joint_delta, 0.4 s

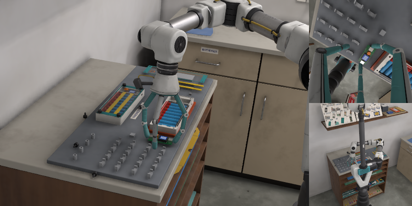R joints 103 40 -99 108 -83 77 -26, 467 -45 35, -1 14 -99, 5 -99 -14, 82, tips 0 -47 200, 41 24 199, -41 24 199. Torso joints 272. Base. Camera 109 1169 757, 27 -86 -43, -94 -33 7

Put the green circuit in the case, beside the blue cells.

R503499502499504503500488t500502500i497498500m503498500 B500500500
